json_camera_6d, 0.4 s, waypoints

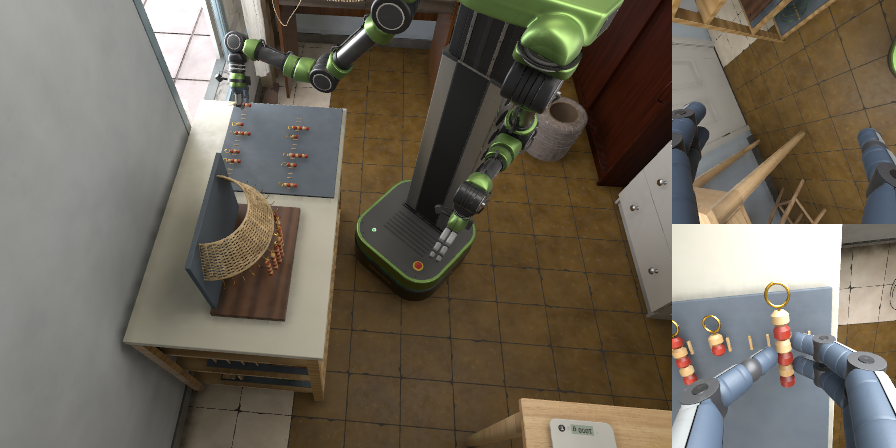R -364 -469 1764, -3 52 86, 8 -85 52, 10, tips 0 -14 144, 12 14 146, -12 14 146. L 352 78 1482, -32 79 52, 51 -32 80, 126, tips 0 75 145, 12 -74 147, -12 -74 146. Base. Camera 1340, 0 -51 -86
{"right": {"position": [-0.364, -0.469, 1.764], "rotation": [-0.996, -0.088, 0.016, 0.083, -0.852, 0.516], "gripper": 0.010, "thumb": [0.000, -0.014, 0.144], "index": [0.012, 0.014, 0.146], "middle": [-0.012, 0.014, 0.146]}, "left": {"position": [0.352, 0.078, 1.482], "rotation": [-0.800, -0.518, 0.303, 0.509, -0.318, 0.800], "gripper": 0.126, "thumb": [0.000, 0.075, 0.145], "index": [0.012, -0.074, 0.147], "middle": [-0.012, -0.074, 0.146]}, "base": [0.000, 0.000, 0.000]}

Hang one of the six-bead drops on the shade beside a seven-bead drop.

{"right": {"position": [-0.364, -0.435, 1.725], "rotation": [-0.969, -0.205, -0.141, 0.087, -0.809, 0.581], "gripper": 0.000, "thumb": [0.000, -0.011, 0.143], "index": [0.012, 0.012, 0.145], "middle": [-0.012, 0.013, 0.146]}, "left": {"position": [0.352, 0.078, 1.482], "rotation": [-0.800, -0.518, 0.302, 0.508, -0.318, 0.800], "gripper": 0.126, "thumb": [0.000, 0.075, 0.145], "index": [0.012, -0.074, 0.147], "middle": [-0.012, -0.074, 0.146]}, "base": [0.000, 0.000, 0.000]}
